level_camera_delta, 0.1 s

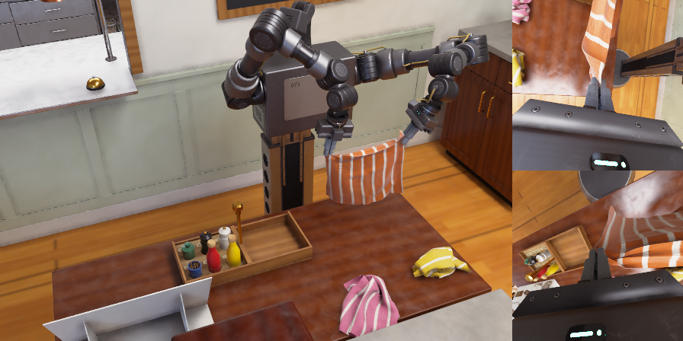R 195 964 1469, -17 98 8, 97 15 18, 2. L 456 958 1519, -49 87 -1, -22 -12 97, 2. Base. Camera 1272, -3 57 82, 100 4 0

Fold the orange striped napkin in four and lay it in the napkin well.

R492508528506501500501 L495508530505499501501 B500500500
